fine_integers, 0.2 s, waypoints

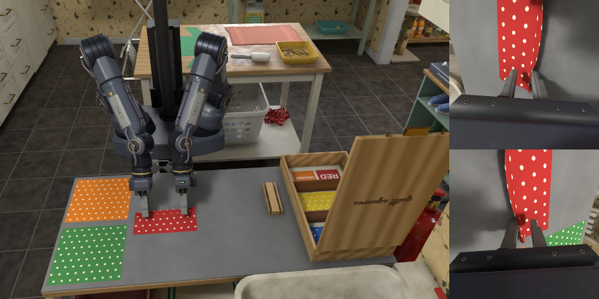R 542 -70 23, 47 1 -88, 88 0 47, 22. L 541 54 23, 47 0 -88, -88 -1 -47, 26. Base. Camera 1395 80 946, -78 9 -62, 10 99 2
54184,-6970,2270,19464,19587,4870,2234,54144,5405,2286,-19577,19461,-4848,2567,0,0,0

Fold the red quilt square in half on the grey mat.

54287,-6991,2309,19432,19577,4895,2565,54146,5417,2260,-19564,19445,-4866,2566,1,0,0
